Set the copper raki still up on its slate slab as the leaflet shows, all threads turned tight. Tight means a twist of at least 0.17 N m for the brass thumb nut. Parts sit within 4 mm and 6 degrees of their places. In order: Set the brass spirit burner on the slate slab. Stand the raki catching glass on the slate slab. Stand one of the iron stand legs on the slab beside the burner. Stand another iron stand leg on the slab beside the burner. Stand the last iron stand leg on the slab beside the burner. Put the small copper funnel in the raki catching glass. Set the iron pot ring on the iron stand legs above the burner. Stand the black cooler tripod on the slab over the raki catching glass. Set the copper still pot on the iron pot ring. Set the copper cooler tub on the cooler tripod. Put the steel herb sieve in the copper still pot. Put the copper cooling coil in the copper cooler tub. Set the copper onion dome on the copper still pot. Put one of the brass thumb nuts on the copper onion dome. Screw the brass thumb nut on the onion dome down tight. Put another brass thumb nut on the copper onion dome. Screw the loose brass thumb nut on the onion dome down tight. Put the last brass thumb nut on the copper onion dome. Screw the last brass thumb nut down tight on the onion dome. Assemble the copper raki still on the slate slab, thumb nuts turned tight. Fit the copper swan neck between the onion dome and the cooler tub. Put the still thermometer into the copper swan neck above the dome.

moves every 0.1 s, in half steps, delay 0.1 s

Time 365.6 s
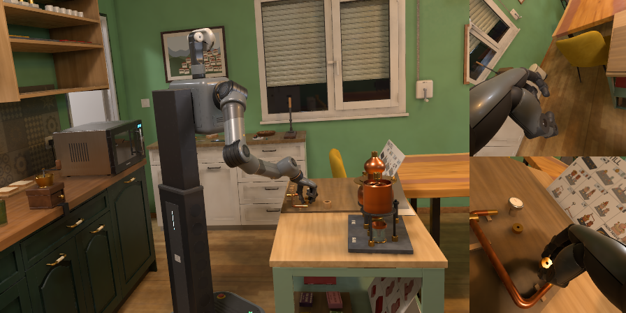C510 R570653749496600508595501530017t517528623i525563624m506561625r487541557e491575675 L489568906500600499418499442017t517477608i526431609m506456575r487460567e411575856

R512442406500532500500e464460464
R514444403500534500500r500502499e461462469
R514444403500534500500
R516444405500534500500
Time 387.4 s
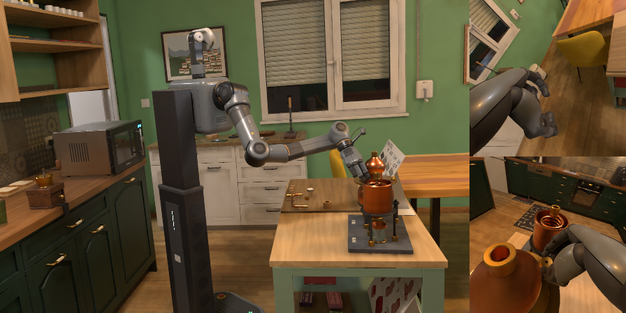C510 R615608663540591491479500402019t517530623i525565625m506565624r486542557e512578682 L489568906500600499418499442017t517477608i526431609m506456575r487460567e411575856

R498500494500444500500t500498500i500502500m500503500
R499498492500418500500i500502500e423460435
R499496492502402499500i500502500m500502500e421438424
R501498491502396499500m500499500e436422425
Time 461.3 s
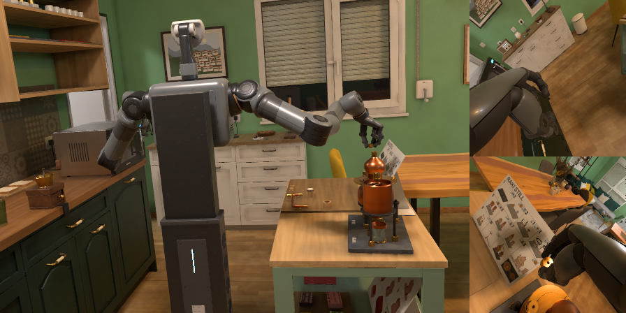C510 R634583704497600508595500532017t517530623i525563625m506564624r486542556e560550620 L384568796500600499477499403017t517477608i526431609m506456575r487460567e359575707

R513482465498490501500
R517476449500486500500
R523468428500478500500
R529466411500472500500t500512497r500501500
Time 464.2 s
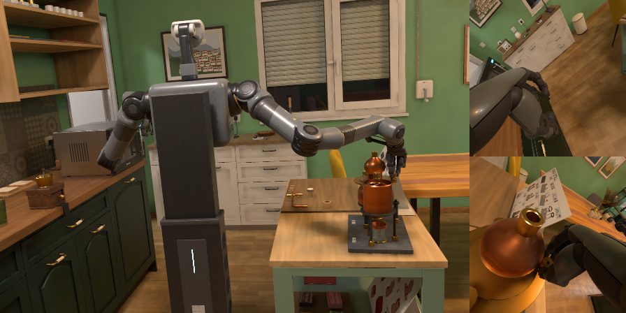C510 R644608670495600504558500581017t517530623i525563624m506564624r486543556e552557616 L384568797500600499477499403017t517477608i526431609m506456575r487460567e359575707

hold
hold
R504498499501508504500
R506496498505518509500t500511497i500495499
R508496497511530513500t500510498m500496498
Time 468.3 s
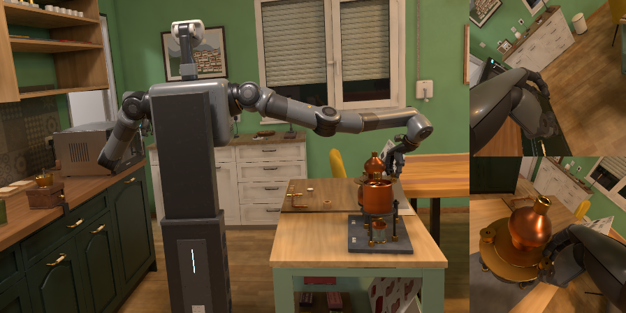C510 R645608670486599497479500598027t517525624i525569625m506568624r487540567e574546642 L384568797500600499477499403017t517477608i526431609m506456575r487460567e359575707

R501500497499520504500t500502500i500498500m500499500r500500501
R502498499500536506500t501507498i500497499m500498499r500500499
R503496501500558511500t502515496i499492498m500494498r500500497
R502496499502578516500t503525491i499488496m500489496
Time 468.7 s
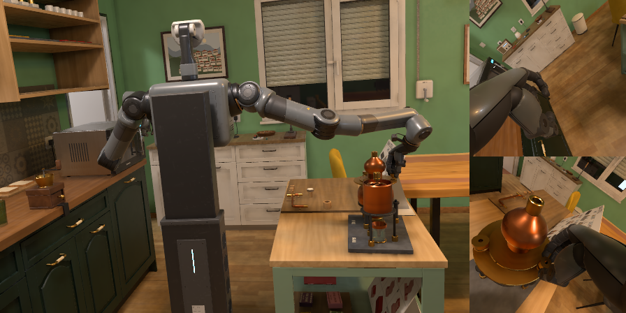C510 R645608670481598500499500600020t516528623i525565624m506565624r487540566e572548638 L384568797500600499477499403017t517477608i526431609m506456575r487460567e359575707

R500496500506588517500r500500497
R500498500507590514500t504522493i499489497r500500497e433534429
R498496501509590514500t505519494m500494498
R496494501513590512500t505517495i499491498m500496499r500500497
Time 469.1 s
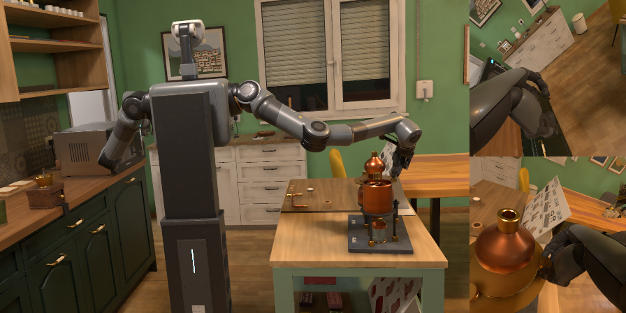C510 R645608670475596515552501585015t515531623i525564624m506561623r487540563e560555624 L384567796500600499477499403017t517477608i526431609m506456575r487460567e359575707

R497498499515590512500t504513496i499493498m500497499r500500497
R497504497516584509500t504509498i500495499m500499500
R497502499512552504500t503507499i500496499m500500501r500501498
R498500501504518501500t502505499i500497499m500502501
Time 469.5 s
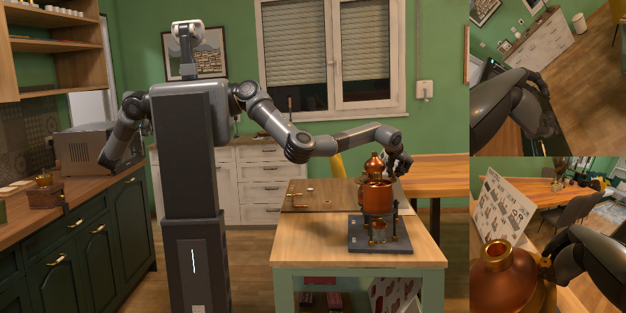C510 R645608670486591540595501531017t516530623i525565625m506562623r487540559e545563615 L384568797500600499477499403017t517477608i526431609m506456575r487460567e359575707

Rt502503500i500497499r500502499
Rt502503499r500501501
Rt502502499i500499499
R499500498t500502500i500499500r500499501
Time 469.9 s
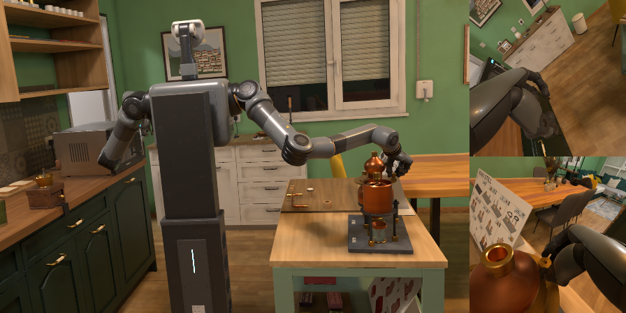C510 R645608670488591541596500529019t516528624i525565625m506563624r487542558e543564614 L384568797500600499477499403017t517477608i526431609m506456575r487460567e359575707

R501502497498494501500t500501500i500501500r500499499
R502500499496478499500t500499500i500501500m500501500
R501498502492458496500t500498500i500502500m500502500
R501498504489438493500t500497500i500503500m500503500
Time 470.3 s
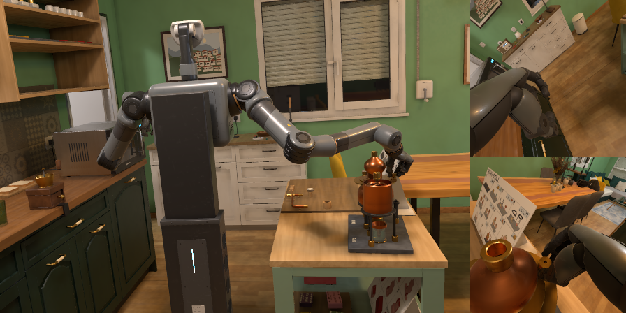C510 R645608670485591538594501535020t516528624i525566625m506563624r487541558e545563615 L384568797500600499477499403017t517477608i526431609m506456575r487460567e359575707

R502496506488422491500t500497500i500503500m500504500
R502496506489414487500
R502498506490412484500i500501500r500499504
R499498503492412484500i500499500r500499506
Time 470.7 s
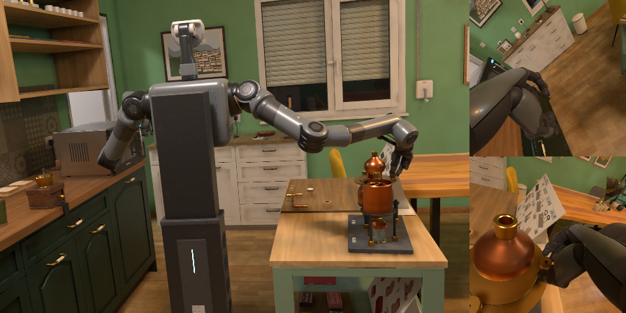C510 R645608670475595520562500578027t516525624i526570625m506567624r487541558e558556621 L384568797500600499477499403017t517477608i526431609m506456575r487460567e359575707

R498494501494412483500t501500500
R498498501496412482500m500500501r500500505
R496504501498418484500
R496504501500448489500
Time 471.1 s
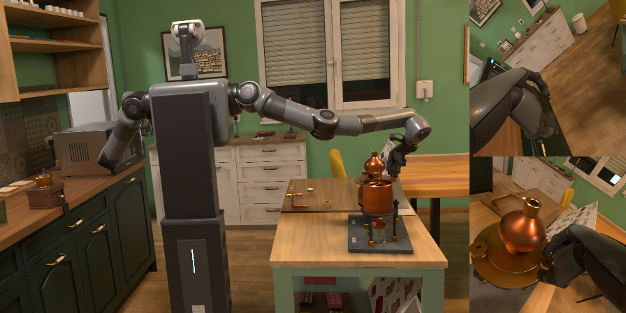C510 R645607670482598500494499600027t517525624i526569625m506568624r487540565e571548635 L384568797500600499477499403017t517477608i526431609m506456575r487460567e359575707

Rr500500501
hold
Rr500500501
hold
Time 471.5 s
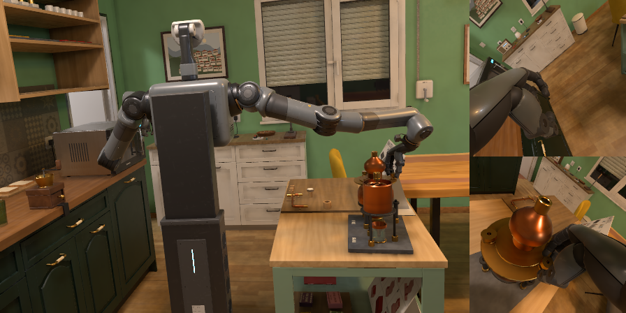C510 R645608670486599497479500598027t517525624i526569625m506568625r487540566e575545642 L384568797500600499477499403017t517477608i526431609m506456575r487460567e359575707

hold
R501502504500502500500t500502500i500497500
R502502506498506501500t501511498i500494499m500494498r500500499
R501500504499520504500t502525492i499487496m500487495r500500497
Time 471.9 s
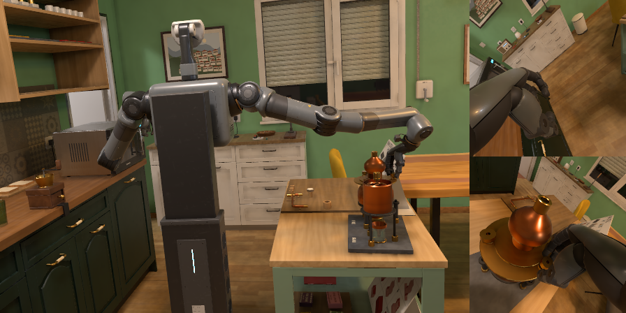C510 R645608670486599497480500598026t517526624i525567625m506568625r487540567e574545642 L384568797500600499477499403017t517477608i526431609m506456575r487460567e359575707

R502498499500536506500t504537483i498481493m500481491
R501496497500558511500t504530488i499486495m500487495r500500497
R501494497501578515500t504528489r500500497
R501494497506586517500t504523491i499488496m500490496r500500497
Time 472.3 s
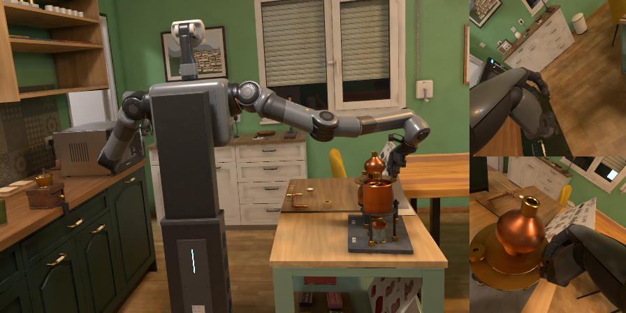C510 R645608670479598502514501599015t516532623i525564624m506563623r487540563e570549635 L384568797500600499477499403017t517477608i526431609m506456575r487460567e359575707

R501496497508588516500t504523492i499489497r500500497e439530431
R499494498510588516500t503518494i499492498m500493498r500500497
R497492499513588512500t503514495i499493498m500495498
R497498499515588512500t502511497i500495498m500496499r500501497
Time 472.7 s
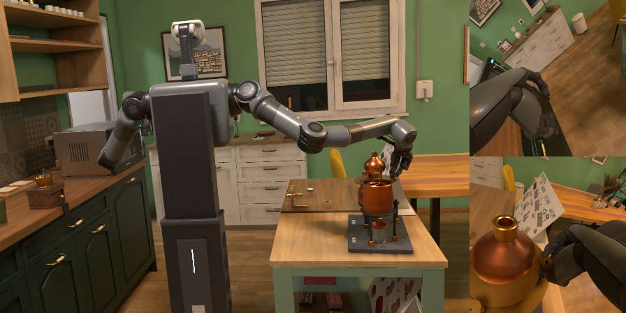C510 R645608670476594523571501571016t516531623i525564624m506563624r487540560e557556620 L384568797500600499477499403017t517477608i526431609m506456575r487460567e359575707

R497502497516582509500t502508498i500496499m500497499
R497502497510552505500t502507498i500497499m500498500
Rt502508498i500496499r500501499
Rr500502499
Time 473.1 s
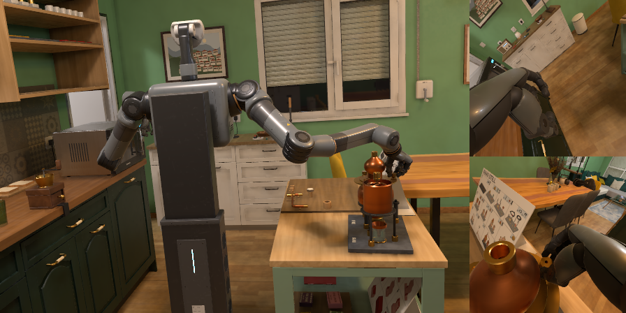C510 R645608670487591540595500531018t517530623i525565624m506564624r487541557e544562613 L384568797500600499477499403017t517477608i526431609m506456575r487460567e359575707

hold
R500500500t501506498i500497499
R502500499500498500500t500502500i500499500m500499500r500499500
R504500501500494500500t500499500i500501500m500501500r500499501
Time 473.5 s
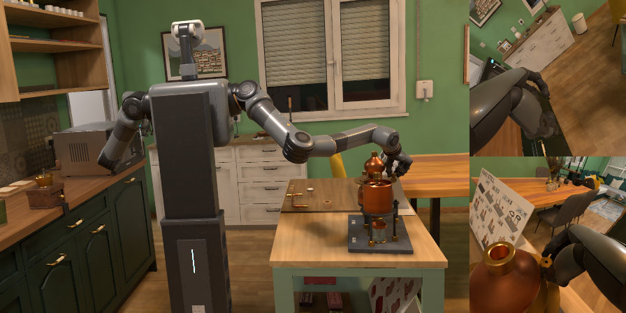C510 R645608670487591540595501531018t517530623i525565624m506564624r486543556e544562613 L384568797500600499477499403017t517477608i526431609m506456575r487460567e359575707

R505498502497478499500t500499500i500502500m500502500
R503498503492460496500t500499500i500503500m500503500
R504496505489438493500t500499500m500503500
R502494506488420491500
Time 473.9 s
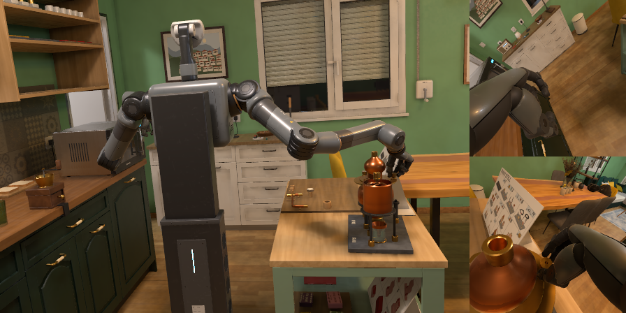C510 R645608670482592535589500545022t517527623i525566624m506565624r487542557e548560614 L384568797500600499477499403017t517477608i526431609m506456575r487460567e359575707

R502496506489414487500
R500498506490412484500
R499498503492412484500
R500494500494412483500
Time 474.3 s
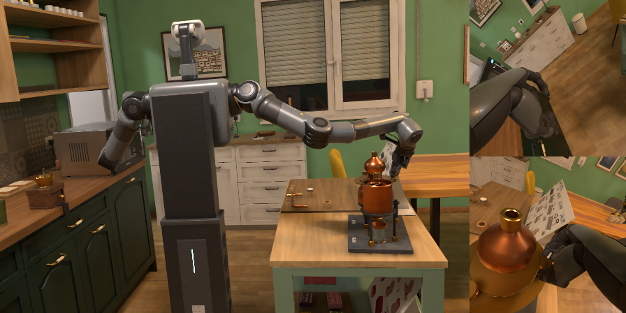C510 R645608671476596511539500592025t517526624i525568624m506567624r487542557e562553624 L384568797500600499477499403017t517477608i526431609m506456575r487460567e359575707

R498500501496412482500r500499501
R497506503498418484500t500499500m500501500r500499505
R496504501500448489500r500498506
Ri500501500m500501501r500499506
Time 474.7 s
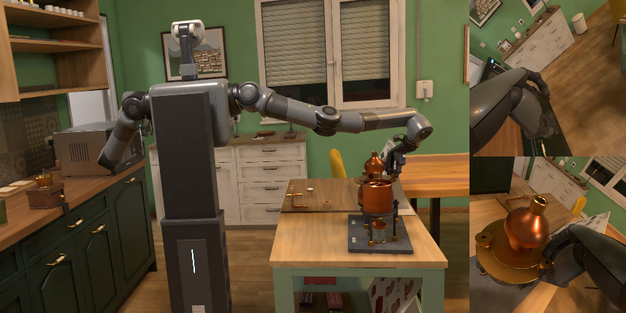C510 R645608671485599497480500598025t517526623i525568624m506568624r487541560e574546641 L384568797500600499477499403017t517477608i526431609m506456575r487460566e359575707

Rr500500504
Rr500500503
Rr500500502
hold
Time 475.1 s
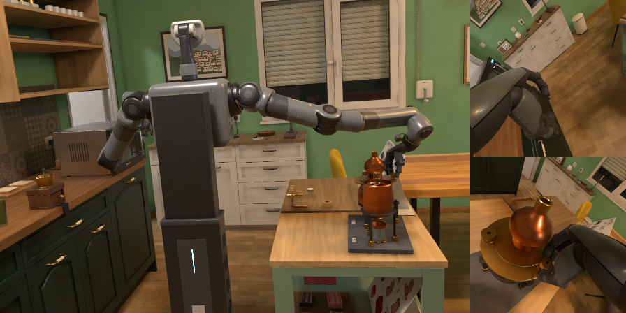C510 R645607670486599497477500597026t517526623i525569624m506568625r487540565e575545643 L384568796500600499477499403017t517477608i526431609m506456575r487460567e359575707

R501502502t500504500i500496500m500495500r500500501
R501500502500504500500
R500498500499514503500t500501500i500498500m500499500
R501498497498528507500t501509498i500497499m500497498r500500499
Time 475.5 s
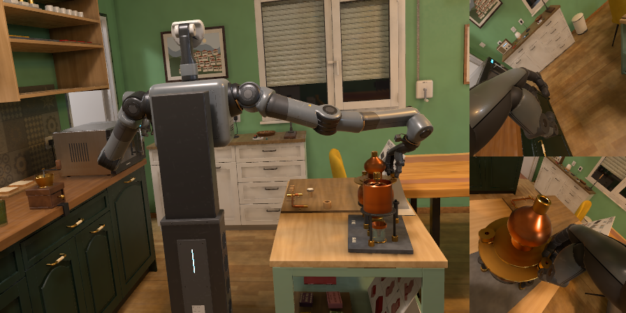C510 R645608671486599497479500598021t517527624i525565625m506564625r487540566e575545643 L384568797500600499477499403017t517477608i526431609m506456575r487460567e359575707

R501498497500546511500t502517495i500493498m500493497r500500497
R501496496500568513500t502521493i499491497m500491496
R501496496504584516500t503522492i499490497m500491496r500500497
R498498494506590517500t503521493i499489497m500491497r500500497e439530420
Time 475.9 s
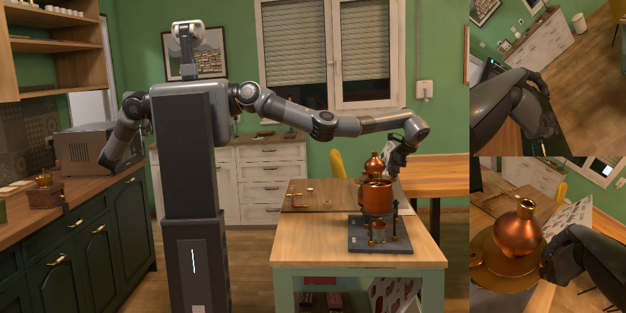C510 R645608670477597504519501598017t516531623i525565624m506563624r487540564e570549633 L384568797500600499477499403017t517477608i526431609m506456575r487460567e359575707

R497496497510590516500r500500497
R496494499511588513500t503519494i499489497r500500497
R496496499513588512500t503517495i499490497m500492497r500500497
R496502495515588512500t504514496i499493498m500494498
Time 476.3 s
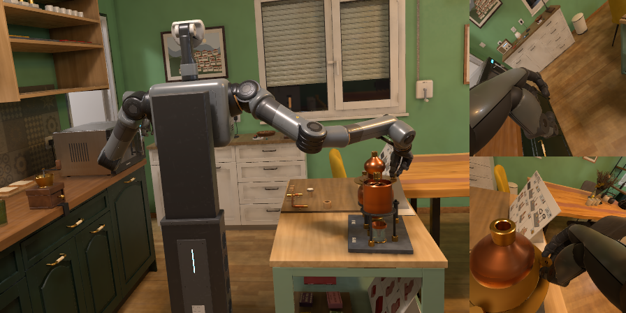C510 R645608670476594523570501571016t515531623i525565624m506563624r487540561e556555618 L384568797500600499477499403017t517477608i526431609m506456575r487460567e359575707

R496504495513570506500t504511497i500495498m500496498r500501498
R497502499507534502500t503509498i500496499m500497499r500501498
Rt502505499i500497499m500498500
R501502502501500502500t501506499i500495499r500501499
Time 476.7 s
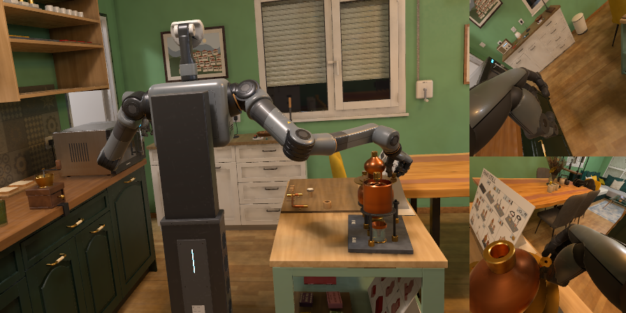C510 R645608670487591540595500531018t517530623i525566625m506563624r487541558e544560612 L384568797500600499477499403017t517477608i526431609m506456575r487460567e359575707

Rr500502499
hold
Rt501504499i500498499m500499500r500501500
R503502503500498500500t501500500i500500499m500500499r500499501
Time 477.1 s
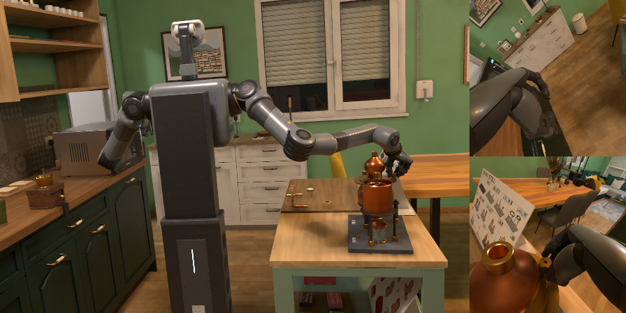C510 R645608670486591540595501531018t517530624i525565625m506563624r486543556e544560612 L384568797500600499477499403017t517477608i526431609m506456575r487460567e359575707

R504500505497486499500t500499500i500501500m500501500
R502498506495468498500t500499500i500502500m500502500
R503498508492448495500t500498500i500503501m500503501
R505496507488428491500i500502500m500503500
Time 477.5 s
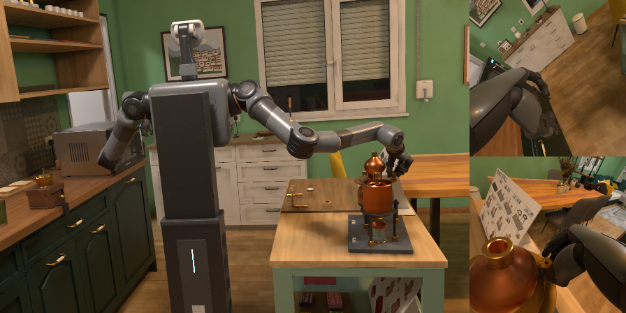C510 R645608671481592535589500546022t517527624i525567624m506565624r487542557e548558613 L384568797500600499477499403017t517477608i526431609m506456575r487460567e359575707

R504496505488416490500t500498500
R501498504489414487500
R501498502490412484500
R500494500494412483500
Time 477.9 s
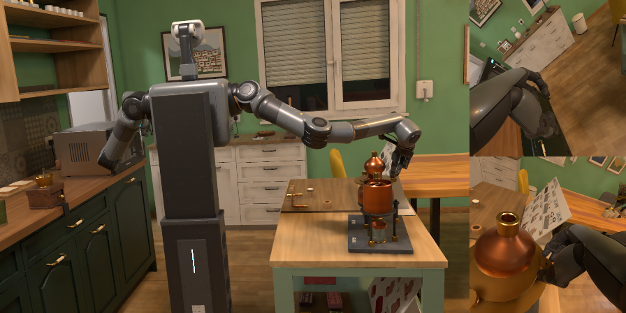C510 R645608671474595516553500585026t517525624i525568624m506567624r487542557e561553622 L384568797500600499477499403017t517477608i526431609m506456575r487460567e359575707

R498496501496412482500r500499503
R494504502498412482500m500501500r500499505
R497506503499432485500r500498506
R498502501500466494500m500501501r500500506
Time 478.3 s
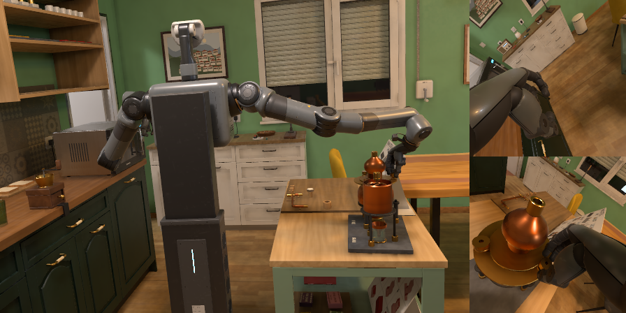C510 R645608671484599498484500599027t517525624i525568624m506568624r487541561e573546639 L384568797500600499477499403017t517477608i526431609m506456575r487460567e359575707

Rr500500504
hold
Rr500500501
Rr500500501
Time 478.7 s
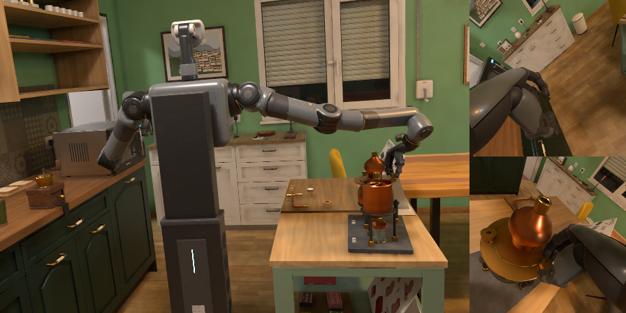C510 R645608670486599496476500597027t517525624i525568624m506569625r487540566e576544644 L384568797500600499477499403017t517477608i526431609m506456575r487460567e359575707

Rt500504500i500498500m500497500
R501502502500502500500t500505500i500496500m500495500
R500500500501508502500
R499498498499522504500t500504499i500499500m500498499
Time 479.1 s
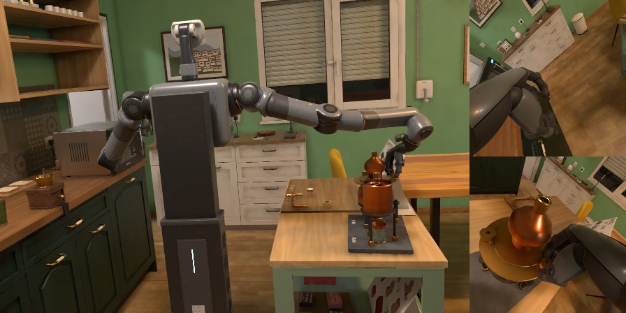C510 R645608671486599496477500597022t517527624i525566624m506565625r487540566e576544644 L384568797500600499477499403017t517477608i526431609m506456575r487460567e359575707

R501498497500536506500t501512497i500497499m500496498r500500498
R501496497500558511500t501502499i500499500m500500499r500500501
R501496496501578515500t501501500i500500501r500500501
R501496496504588518500t501506498i500498499m500497499r500500499e444526418
